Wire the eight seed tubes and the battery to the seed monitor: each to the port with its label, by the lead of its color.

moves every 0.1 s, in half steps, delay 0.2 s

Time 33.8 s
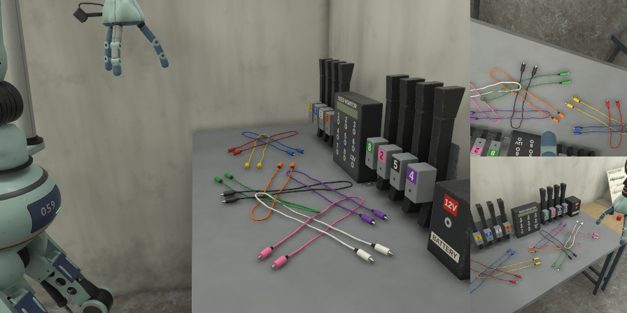C519 R434518474500600501508499600142t500418647i571541647m429541647e349447488

hold
B503501501
B511502504
B522504508
B533507512
B544509516
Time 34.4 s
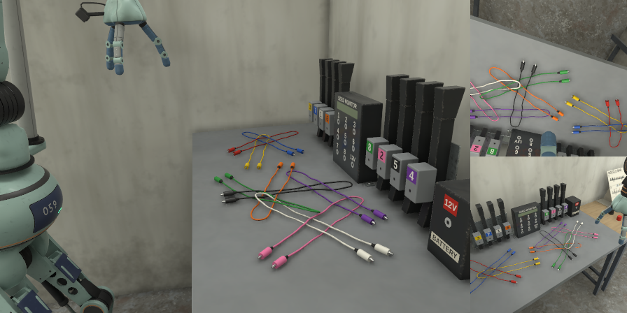C519 R438518476501600501506499600142t500418647i571541647m429541647e354447488

B551511519
B557513521
B561514523
B564514524
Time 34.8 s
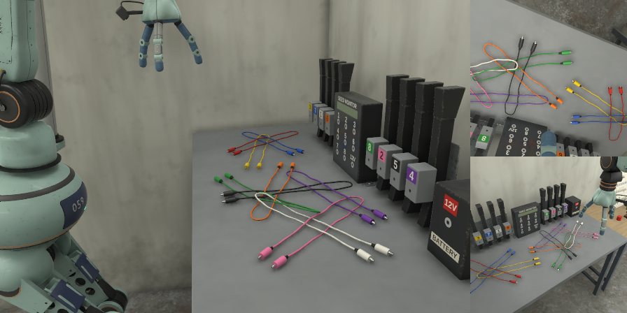C519 R461518484500600501501499600142t500418647i571541647m429541647e375447493

B563513523
B562513523
B559513522
B554512520
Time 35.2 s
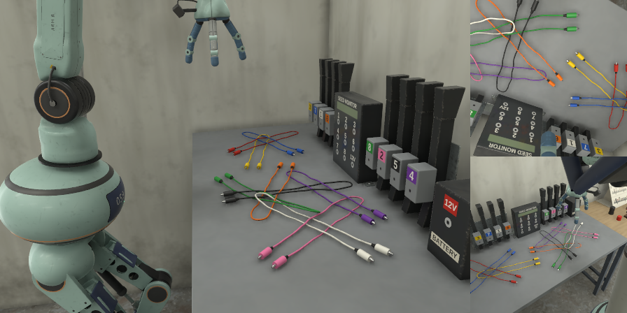C519 R490519497500600501494499600142t500418647i571541647m429541647e403447499

B546510517
B539508515
B529506511
B518504507
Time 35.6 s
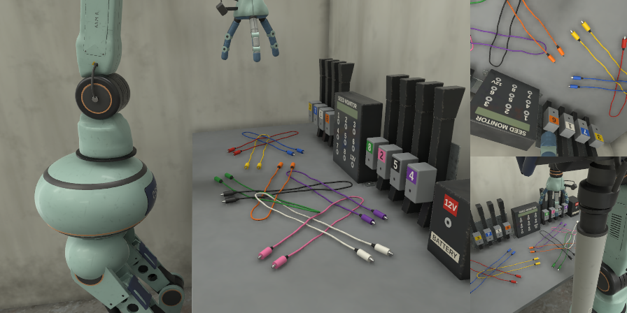C519 R510519509500600501488499599142t500418647i571541647m429541647e424447506

hold
hold
hold
hold
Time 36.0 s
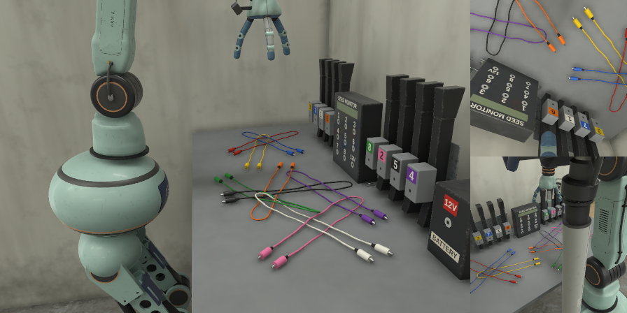C519 R515519512500600501487499599142t500418647i571541647m429541647e429447508

hold
hold
hold
hold
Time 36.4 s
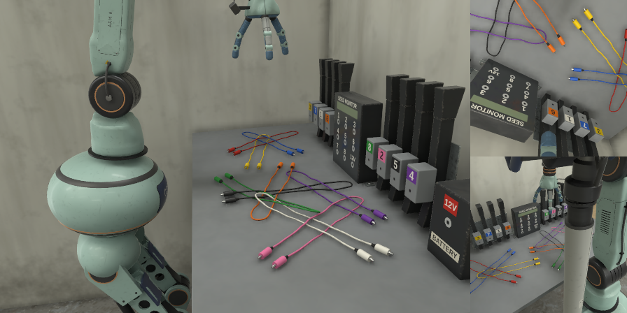C519 R514519511500600501487499599142t500418647i571541647m429541647e428447508

R500504500
R500516500e500514500
R498528500e500532500
R496538500e500548500
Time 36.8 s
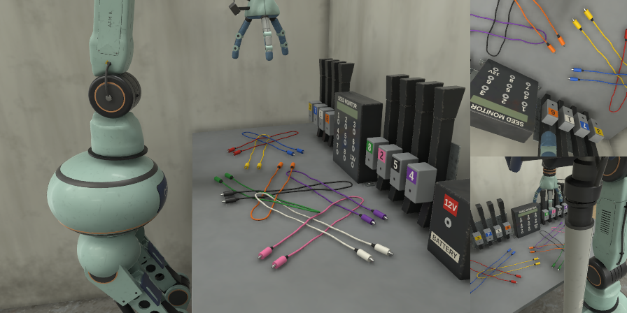C519 R515520511500600501487499599142t500418647i571541647m429541647e428448508

R496544500500500500500e500550500
R500550500e502548500
R504548500e500544500
R504542500e500542500
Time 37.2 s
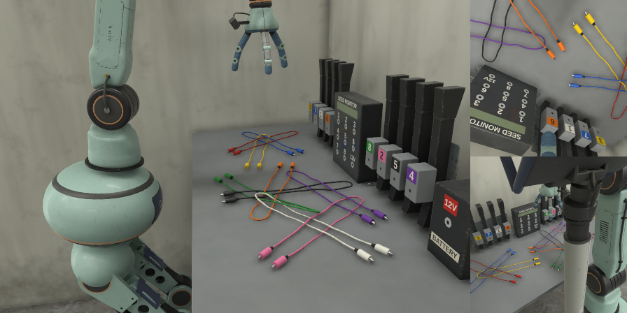C519 R514530511499600501487499599142t500418647i571541647m429541647e428458508

R500534500e500540500
R500536500e498540500
R500538500e500540500
R502540500e500540500
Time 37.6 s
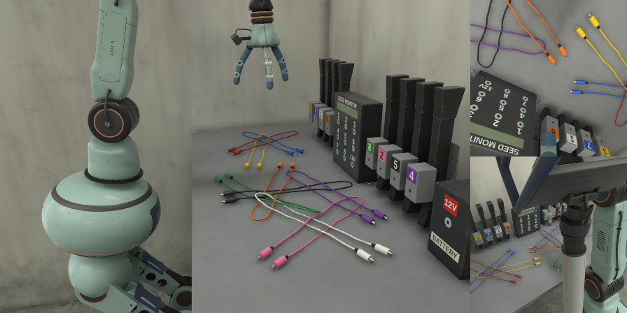C519 R514539511499600501487499599142t500418647i571541647m429541647e429467508

R502542500e500540500
R500542500e500540500
R500540500e498540500
R500540500e500540500
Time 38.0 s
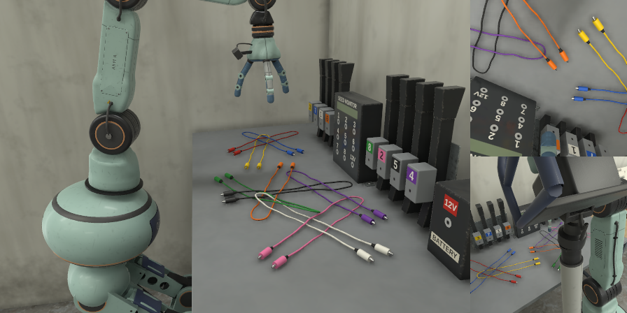C519 R514548511499600501487499599142t500418647i571541647m429541647e429476508

R500536500e498540500
R500528500e498540500
R500516500e498526500
R500504500
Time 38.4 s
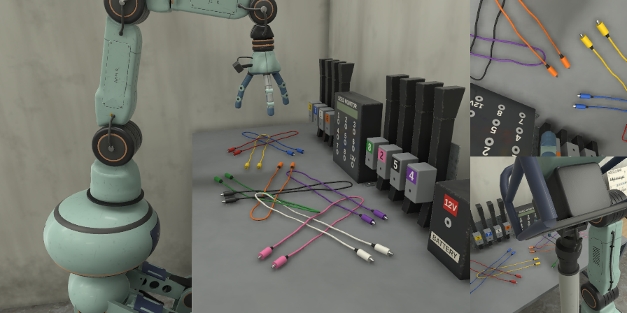C519 R514556511499600501487499599142t500418647i571541647m429541647e429485508

hold
R500502500500500500500
hold
hold
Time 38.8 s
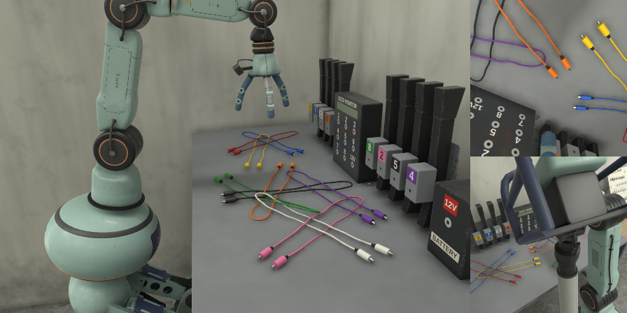C519 R514556511500600501487499599142t500418647i571541647m429541647e428486508

hold
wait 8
R512516524t500512500i490494500m510494500
R523530544500506500500
R525532544502520500500t500510499i491495499m509495499
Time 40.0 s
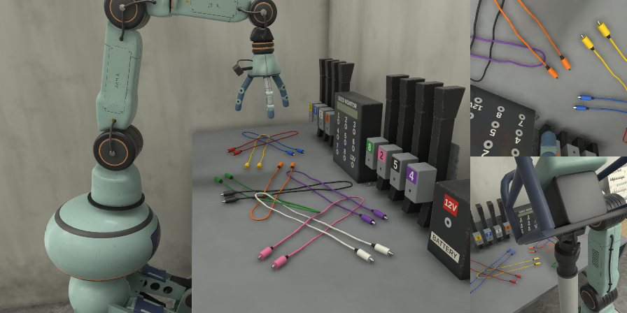C519 R515557513500600501487499599142t500421647i568539647m432539647e429486508

R519524536506536498500t500507499i491495499m509495499
R515522534508548498500t500506500i490495500m510495500
R517526536508556498500t500506500i490494500m510494500
R521528540508560496500t500506500i489494500m511494500
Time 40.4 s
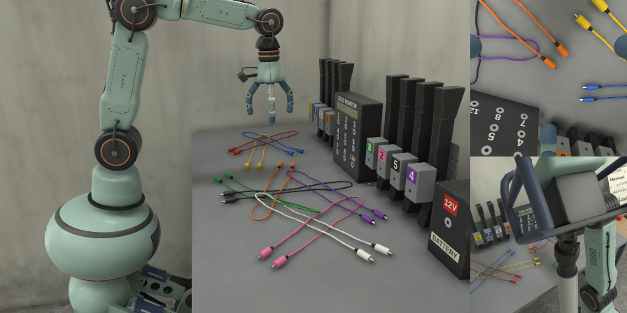C519 R520563522500600504511496599113t500434646i555532647m445532647e435487509

R521526540508560496500t500507500i490494500m510494500
R519526540508560496500t500508500i490494500m510494500
R519528540508560494500t500508500i490494496m510494496
R521528540506562494500t500509500i490494492m510494492
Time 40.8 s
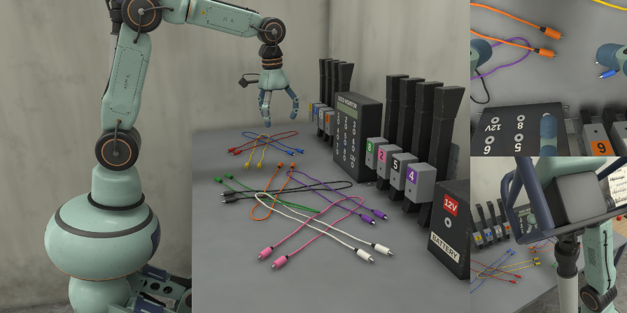C519 R524569531505600508554491584088t500443647i543525647m457525647e438488510

R519528540506562494500t500509500i488493487m512493487
R519528542506560492500t500510498i489494490m511494490
R519526542504560492500t500512493i490494494m510494494
R519526542504560492500t500512489i495497498m505497498
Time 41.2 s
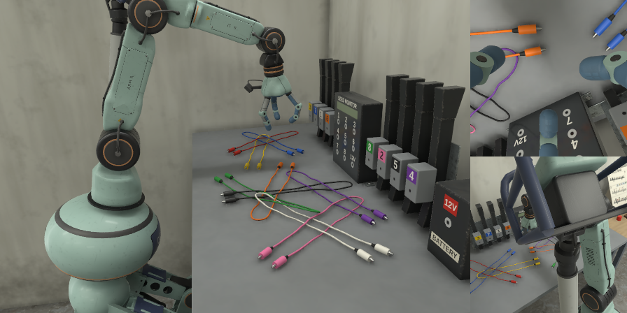C519 R529575540513599508585485550058t500454646i528516635m472516635e440489512

R521526542504562490500t500512489i495497499m505497499
R521528542502562490500t500510493
R521528542500562492500t500508497
R519528542500560492500t500506499
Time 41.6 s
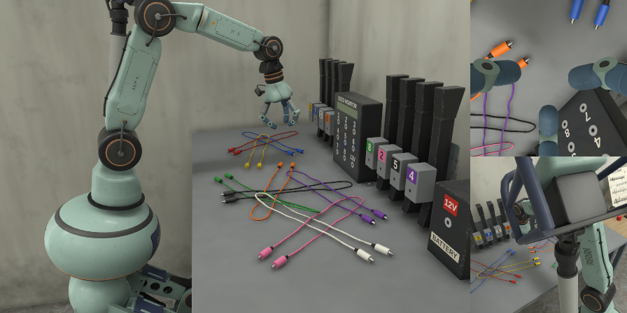C519 R533581549521598501597479507038t500470634i522512633m478512633e445491516

R521528542500562490500t500497502i495497498m505497498
R519528542498562490500t500506497i484491489m516491489
R519528542498562492500t500502499i501501500m499501500
R521528542498560492500t500503499
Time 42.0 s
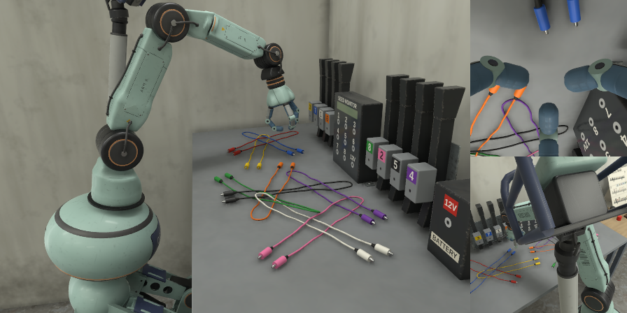C519 R537587558525596489589473463026t500473634i515509630m485509630e452496523

R521530540496560492500
R517530536496556494500
R516528530496546496500
R514528526498534496500
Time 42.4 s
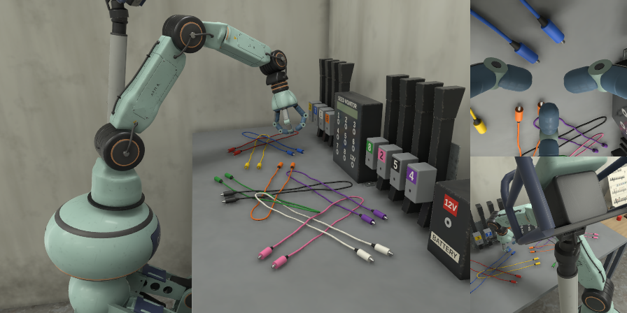C519 R542593567521595476564468430031t500476633i520512632m480512632e462506533

R512526522498522498500
R508516514500510498500
hold
R498500500500500500500
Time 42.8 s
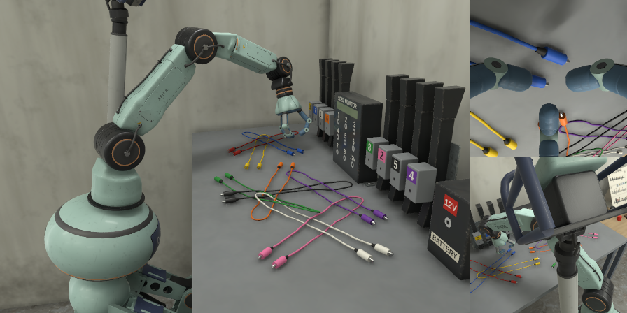C519 R544599571518594471549466420032t500476633i521512632m479512632e467513539

hold
hold
Rt500504504
Rt500518506
Rt500525497
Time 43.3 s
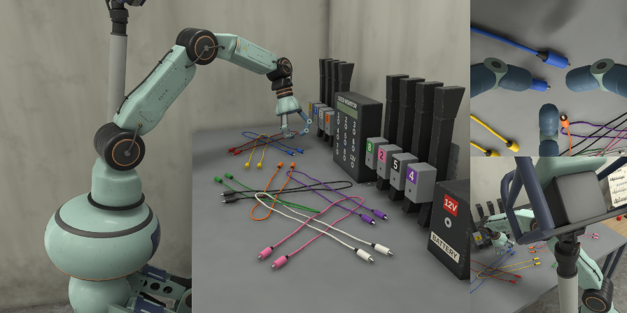C519 R544599571518594471549466420032t500476633i521512632m479512632e467513539

Rt500531483
Rt500531474
Rt500527472
hold
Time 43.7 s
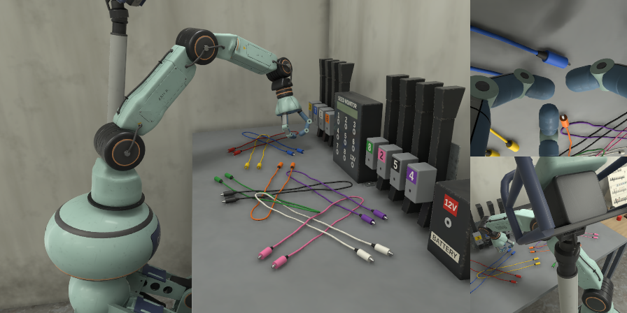C519 R544598571518594471549466420021t500507626i521512632m479512632e467513539

Rt500507490
hold
hold
R504520502
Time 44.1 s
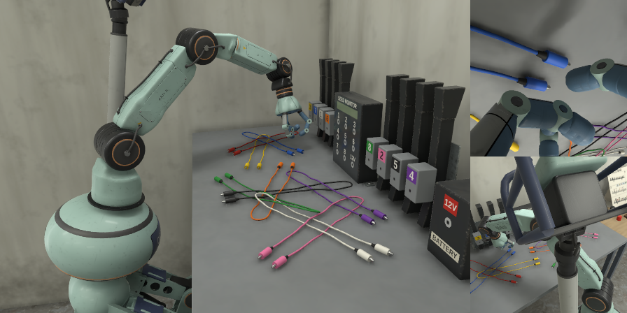C519 R544598571518594471549466420035t500528603i521512632m479512632e467513539

R506540504500502500500
R506546504
R502542502500502500500
R500534500
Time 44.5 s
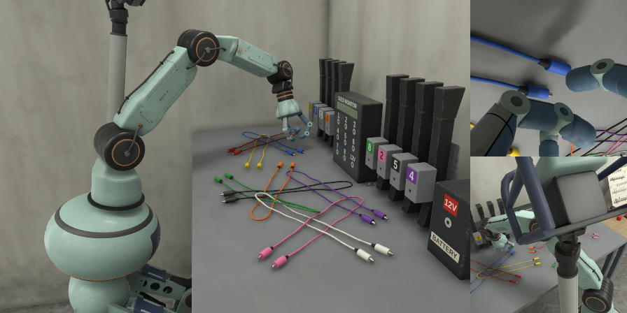C519 R545604572518594471549466420035t500528603i521512632m479512632e469516541

R500526500
R500514502
hold
hold
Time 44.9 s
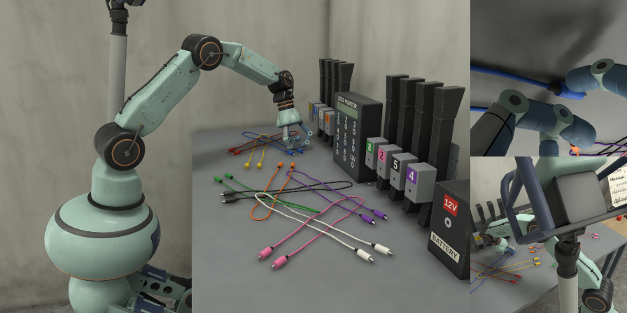C519 R545611572517594470548466419035t500528603i521512632m479512632e471518542

hold
Ri489493503m512493503
Ri487492501m513492501
Ri486492499m514492499
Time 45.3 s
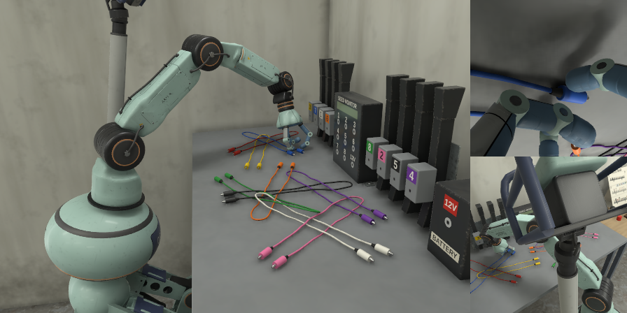C519 R545611572518594471548466419033t500528603i519511633m481511633e471518542

Ri484491493m516490493
Ri484491492m516491492
Ri483492490m517492490
Ri483496491m516496491
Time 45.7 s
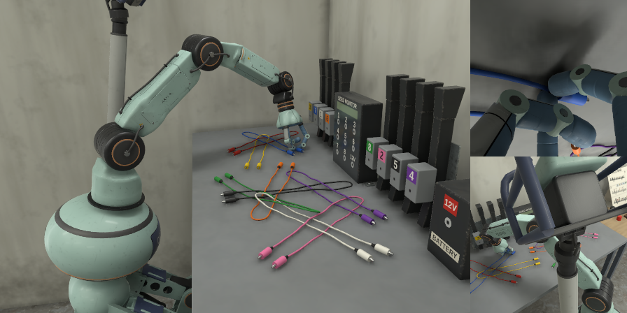C519 R545611572518594471548466419014t500528603i508501634m492501634e471518542

hold
R500502500
hold
hold
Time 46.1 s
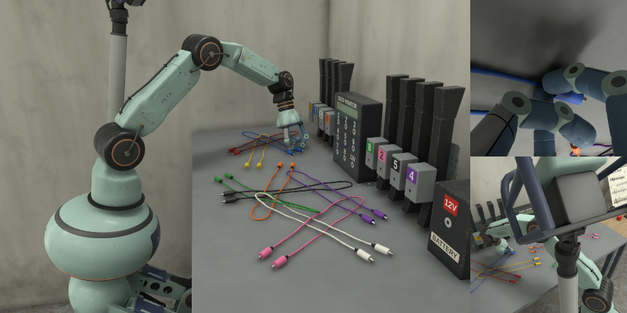C519 R545610572518594471548466419014t500528603i508499635m492499635e471517542

hold
hold
R496478500
R490454502500498500500
R488450504502484500500
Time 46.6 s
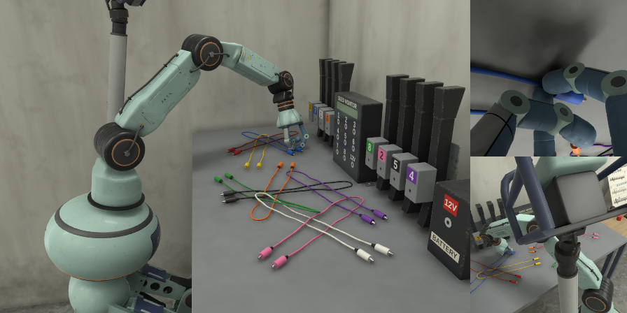C519 R544609572517594471548466419014t500528603i508499635m492499635e470517542

R490458506502470502500
R490462510502460504500
R490462516504452504500
R490462518504446506500
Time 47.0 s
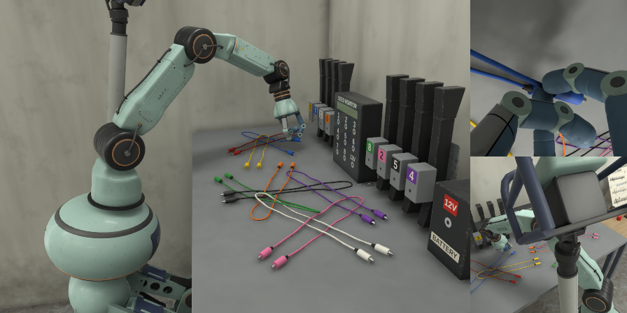C519 R542599574522595476563468430014t500528603i508499635m492499635e465510538

R490462522504444506500
R490462526504444506500
R490464528502444508500
R493468532502444508500
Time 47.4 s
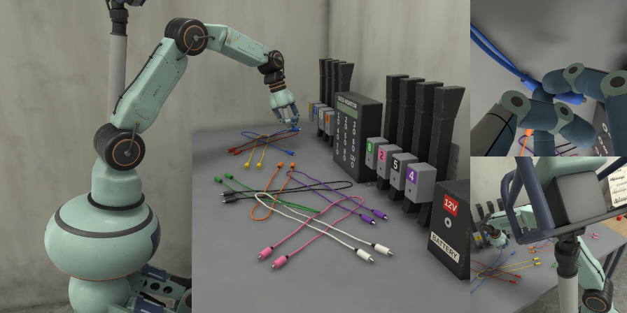C519 R540591579525596489588472461014t500528603i508499635m492499635e459504534

R497474532502446508500
R508484528500452506500
R518498522500458506500
R530514516500472504500
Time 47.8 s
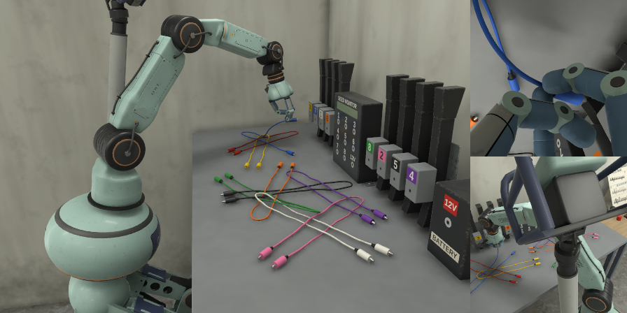C519 R539585586523597499597477498013t500528603i508499635m492499635e459504534

R540522511500486502500
R540520509
R532512505
R518506502
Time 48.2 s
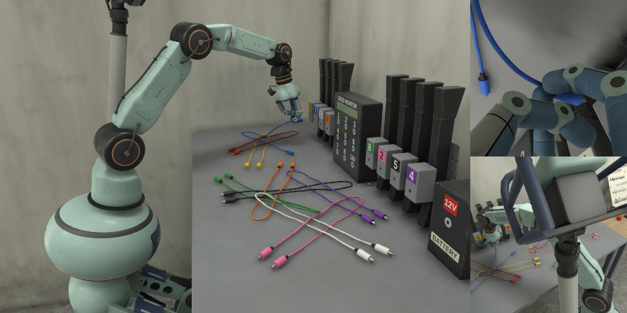C519 R547588589520598502597480512014t500528603i508499635m492499635e465510537

R506502500
hold
hold
R506498498500496500500
